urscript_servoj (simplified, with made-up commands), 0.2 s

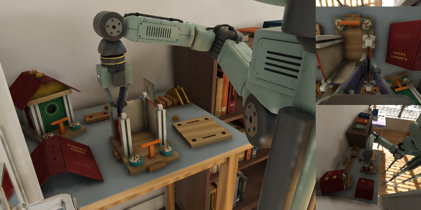R joints 29 102 -72 116 108 -100 -88, 580 216 129, 2 1 -100, 1 100 1, 4. Torso joints 593. Base. Camera -29 385 432, 82 -40 -41, -46 -89 -4
servoj([0.5001, 1.7733, -1.2484, 2.0262, 1.8835, -1.7506, -1.5389])
rq_move(246)
set_torso([0.593])
set_base([0.000, 0.000, 0.0000])

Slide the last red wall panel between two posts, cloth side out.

servoj([0.5000, 1.7747, -1.2460, 2.0256, 1.8850, -1.7522, -1.5386])
rq_move(215)
set_base([0.000, 0.000, -0.0001])
